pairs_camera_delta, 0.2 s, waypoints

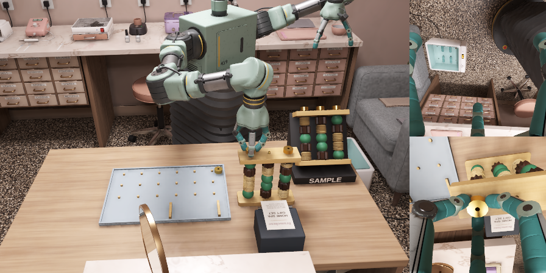R 136 37 1145, 2 84 54, 82 30 -49, 23, tips 0 -19 146, 17 10 146, -17 10 146. L 486 -376 1517, 2 84 54, -78 35 -52, 142, tips 0 82 147, 71 -41 147, -71 -41 147. Base. Camera 859, -2 -84 -54

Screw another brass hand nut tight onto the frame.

R: position x=+0 y=-1 z=-1 rotation rx=-0.4 ry=-22.2 rz=-14.3 grip=+10 thumb thumb_x=+0 thumb_y=-6 thumb_z=+0 index index_x=+5 index_y=+3 index_z=+0 middle middle_x=-5 middle_y=+3 middle_z=+0 | L: position x=+0 y=+0 z=+0 | base forward=+0 left=+0 turn_left=+0.1
